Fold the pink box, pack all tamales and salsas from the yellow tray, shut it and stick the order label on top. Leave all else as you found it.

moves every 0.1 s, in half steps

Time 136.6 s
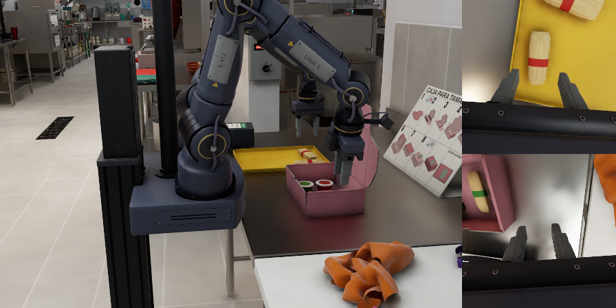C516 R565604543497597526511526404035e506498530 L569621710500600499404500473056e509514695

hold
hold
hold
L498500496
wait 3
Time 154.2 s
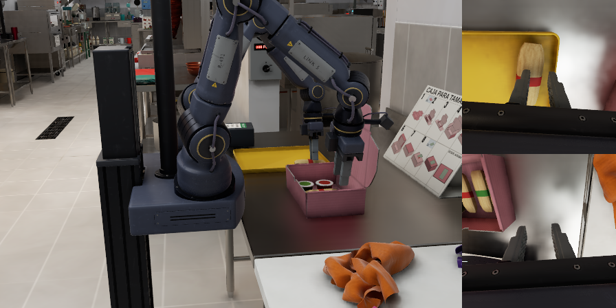C516 R565604542497597526511526404035e506498530 L571634679502598479505479402025e521517687

L492532490492500502497
hold
L492532494493500503497
hold
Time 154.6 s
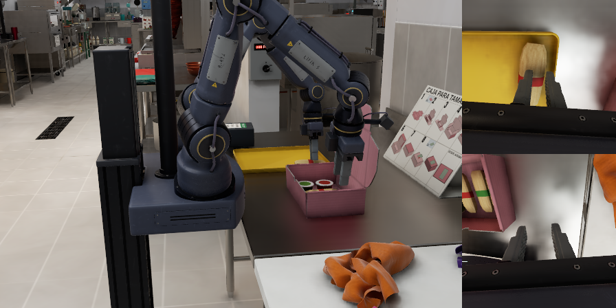C516 R565604542497597526511526404035e506498530 L571635679502598478505478403018e521517687

L491532492494500501497
hold
L492530494496500502497
hold
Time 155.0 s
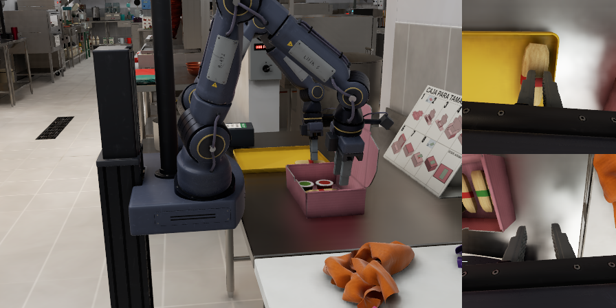C516 R565604543497597526511526404035e506498530 L571635679502598478505478403010e521517687

L493530493494500501497
hold
L492522497496500502497
L492490497
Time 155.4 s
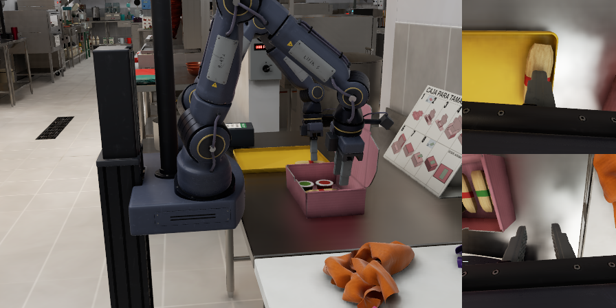C516 R565604542497597526511526404035e506498530 L571635679502597477505477403000e521518688

L492450497
L497414498
L497410498
L498444499
